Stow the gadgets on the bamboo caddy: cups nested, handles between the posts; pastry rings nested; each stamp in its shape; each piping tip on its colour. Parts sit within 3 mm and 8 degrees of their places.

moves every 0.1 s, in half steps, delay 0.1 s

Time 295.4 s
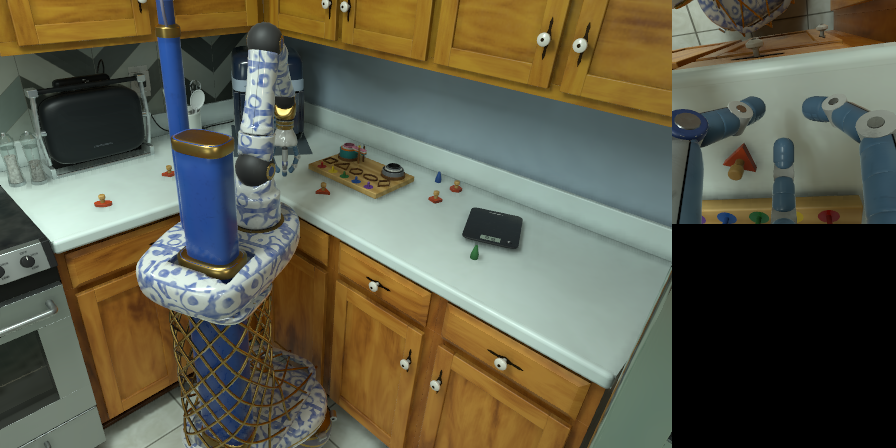C529 R461678651498600491489509599034t500475647i522512647m478512646e457561595

R389504476497510500500
R389504476499510502500
R387502474498510503500
R389502473498510503500
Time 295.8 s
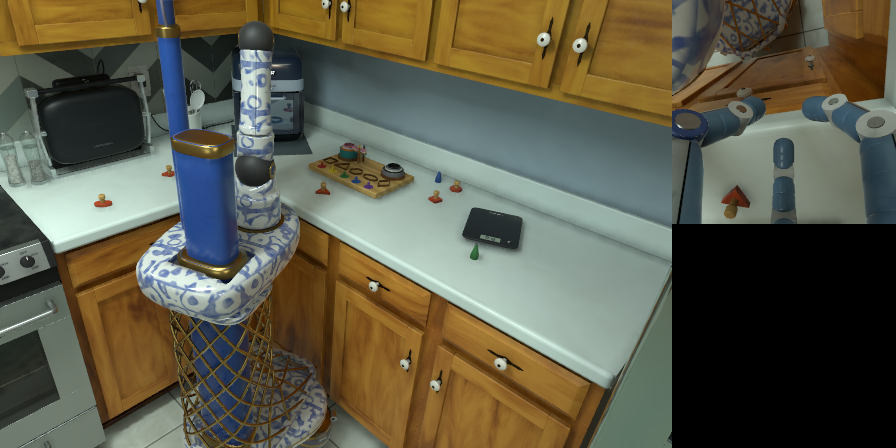C529 R438678645498599489496511599034t500475647i522512647m478512646e451560593

R389504473496508502500
R387504474496508502500
R386502476498510503500
R386502473498510503500
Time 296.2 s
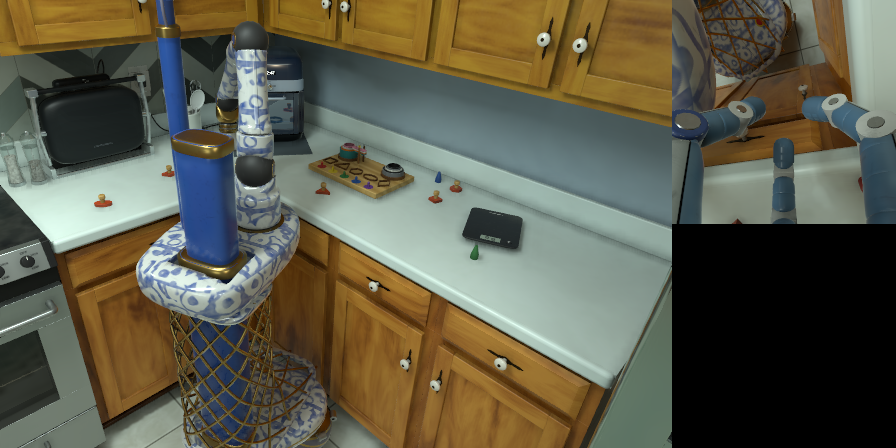C529 R415679640498599487503513599034t500475647i522512647m478512646e447561596

R386502473496510502500
R386502473496510502500
R387502474498510503500
R387502474498510503500
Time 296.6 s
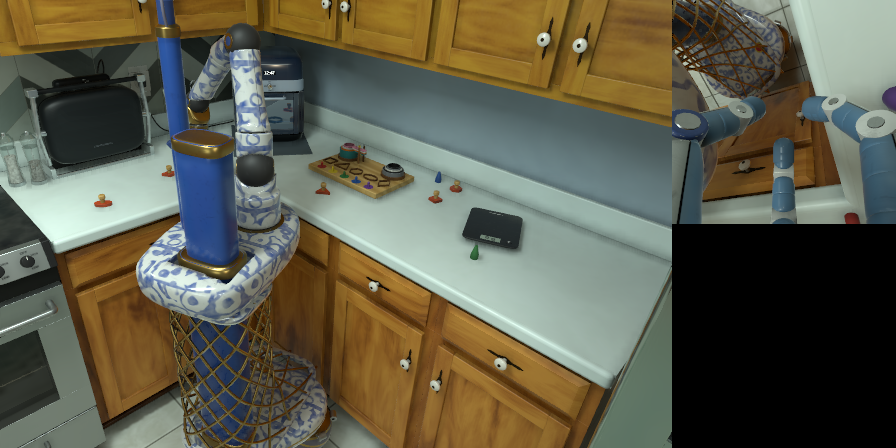C529 R392680634497599485510515598034t500475647i522512647m478512646e441564603

R385502475498510503500
R385502475499510502500
R386502473497508500500
R386502473496508502500
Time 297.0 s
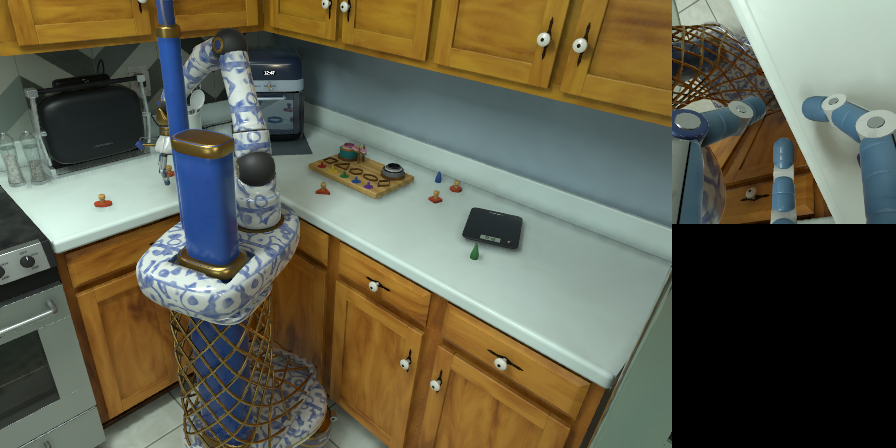C529 R368680628496599484517516597034t500475647i522512647m478512646e430569610

R386504473498510503500
R386504473498510503500
R387502472497510500500
R387502474497510500500
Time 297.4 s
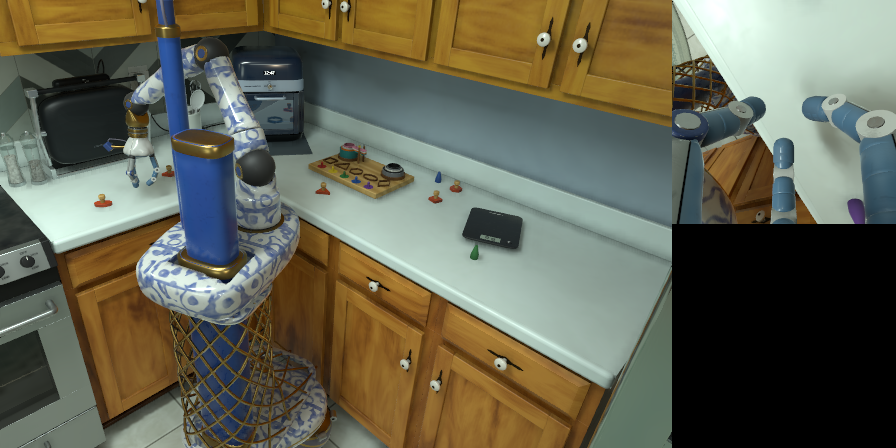C529 R345681622495598482523519596034t500475647i522512647m478512646e415576614

R393504476498510503500
R407506479498508503500
R432504485499506502500
R457502491
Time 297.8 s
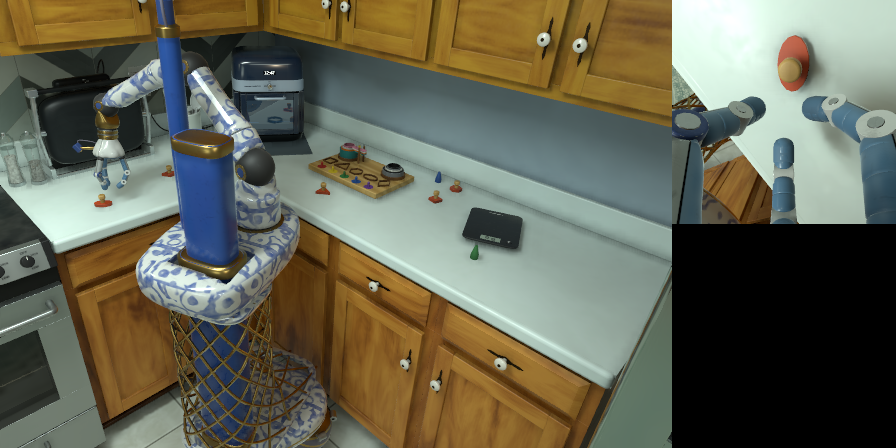C529 R324682617495598480529521593034t500475647i522512647m478512646e401587614

R481500496500502503500
hold
hold
R496506499
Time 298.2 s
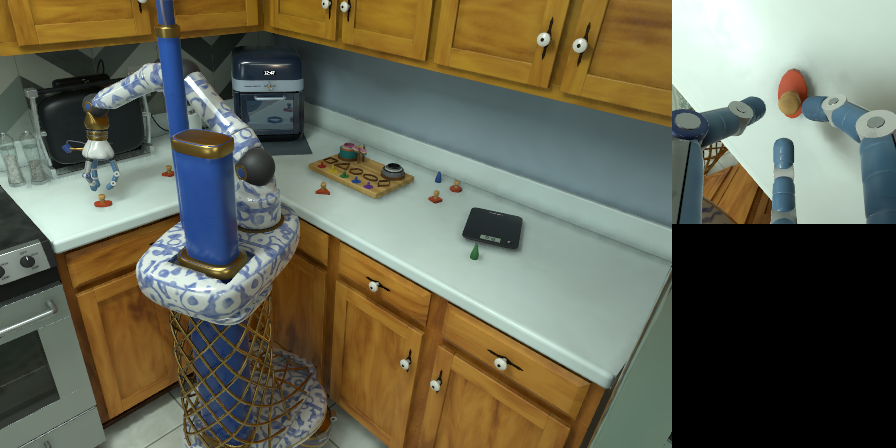C529 R318682616494598480531521593034t500475647i522512647m478512646e397590614

R494516498500498500500
R496530499
R498538499
R501534498
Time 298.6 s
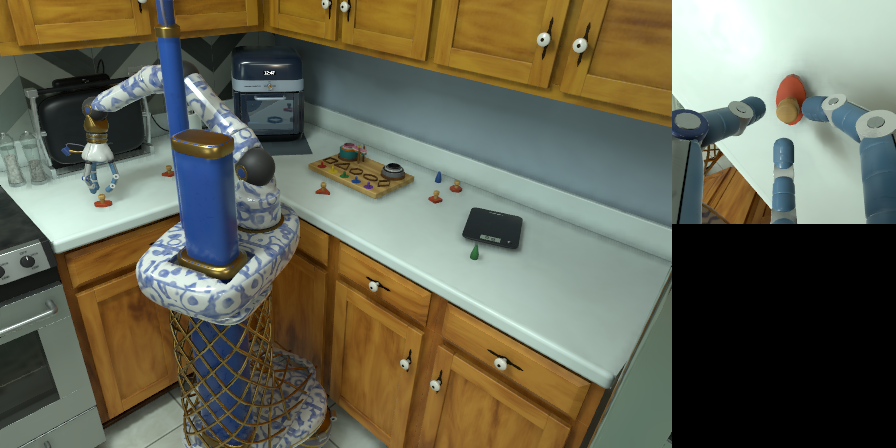C529 R317685616494598480530521593034t500475647i522512647m478512646e395592614

R500522500
R500510500
hold
hold
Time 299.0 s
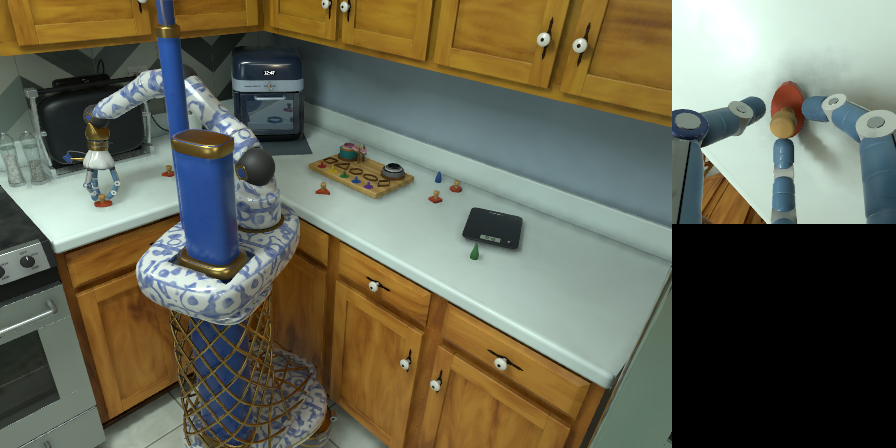C529 R317691615494598480530521593034t500475647i522512647m478512646e394594615

hold
Rt500506500i495497500m504498500
hold
Rt500506500i495497500m504498500
Rt500506500i495497500m504498500
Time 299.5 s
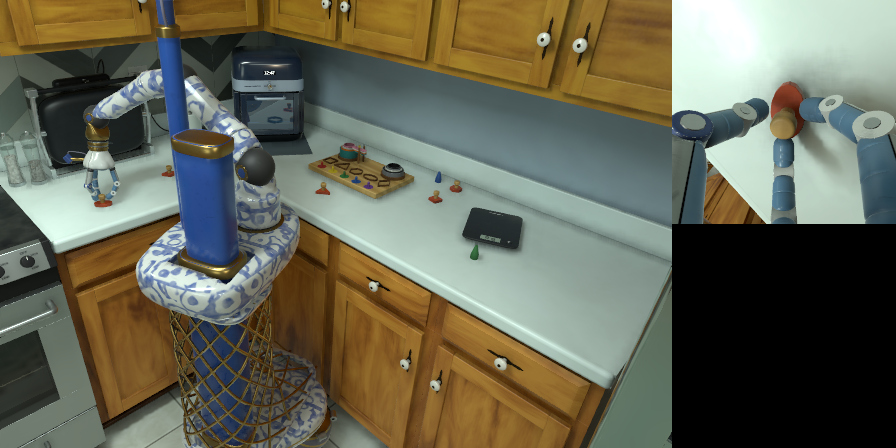C529 R317691615494598480530521593025t500480647i518510647m481511647e394594615

Rt500506500i495497500m504498500
Rt500506500i495497500m504498500
Rt500501500i495497500m500499500
Rt500504498i496498498m504497498
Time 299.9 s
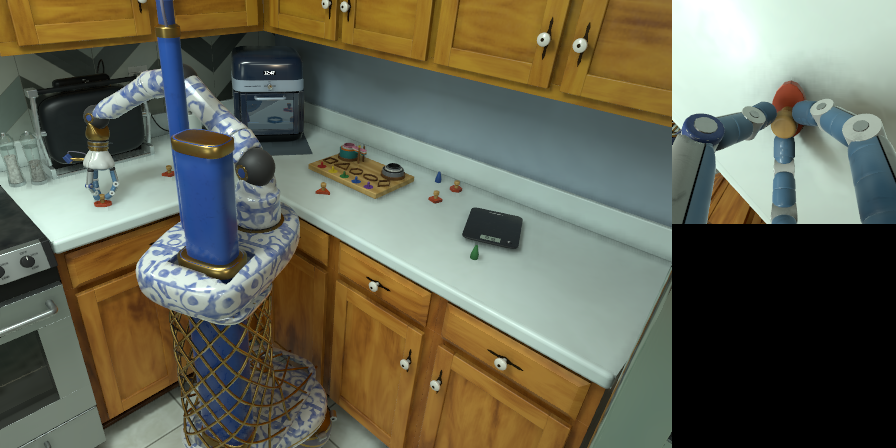C529 R317691615494598480530521593018t500485648i514508647m483510647e394594615

Rt500507496i492496495m508495496
Rt500508496i492496495m509495496
Rm509495496
Rt500506497
